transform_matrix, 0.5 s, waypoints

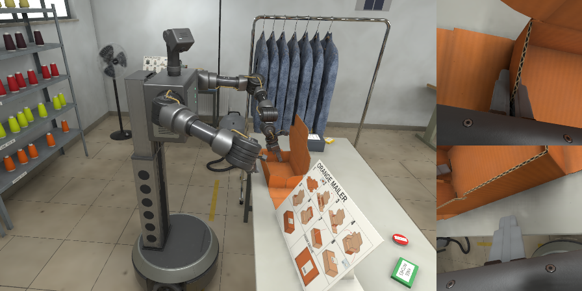R 470 -81 63, 42 48 -77, 9 -87 -49, 0. L 610 123 23, 44 3 -90, 7 -100 0, 3. Base. Camera 377 -1264 795, -8 89 -45, 99 10 2
right matrix: 0.902 0.087 0.424 0.470 -0.140 -0.868 0.476 -0.081 0.409 -0.488 -0.771 0.063; gripper: 0.000
left matrix: 0.896 0.068 0.438 0.610 0.063 -0.998 0.026 0.123 0.439 0.005 -0.899 0.023; gripper: 0.003
base: 0.000 0.000 0.000

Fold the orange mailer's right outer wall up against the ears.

right matrix: 0.869 0.084 0.487 0.490 -0.135 -0.908 0.397 -0.205 0.476 -0.411 -0.778 0.047
left matrix: 0.891 0.075 0.449 0.612 0.068 -0.997 0.032 0.125 0.450 0.002 -0.893 0.012; gripper: 0.000
